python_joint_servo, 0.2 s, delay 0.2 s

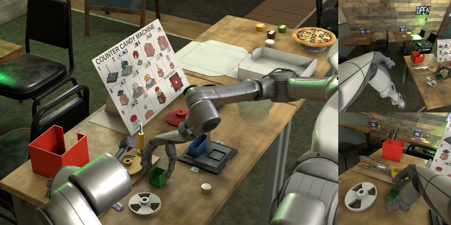R joints 49 43 -51 106 -140 63 -104, 610 -30 55, 1 41 -91, 100 -1 0, 61, tips 12 12 134, 25 89 135, 7 90 135, -11 90 131. L joints -3 79 43 104 -78 85 -148, 443 449 392, 8 -54 -84, -99 -14 0, 104, tips 9 10 133, 25 -112 135, 6 -113 135, -11 -113 131. Torso joints 654. Base. Camera -109 1046 1092, 45 -71 -54, -85 -53 0
right.servo_j([0.863, 0.747, -0.891, 1.842, -2.448, 1.104, -1.817])
right.gripper.move(0.061)
right.move_thumb(0.012, 0.012, 0.134)
right.move_index(0.025, 0.089, 0.135)
right.move_middle(0.007, 0.090, 0.135)
right.move_ring(-0.011, 0.090, 0.131)
left.servo_j([-0.054, 1.370, 0.753, 1.822, -1.358, 1.487, -2.584])
left.gripper.move(0.104)
left.move_thumb(0.009, 0.010, 0.133)
left.move_index(0.025, -0.112, 0.135)
left.move_middle(0.006, -0.113, 0.135)
left.move_ring(-0.011, -0.113, 0.131)
torso.move(0.654)
base.move(0.000, 0.000, 0.000)

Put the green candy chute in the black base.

right.servo_j([0.846, 0.740, -0.902, 1.830, -2.471, 1.082, -1.815])
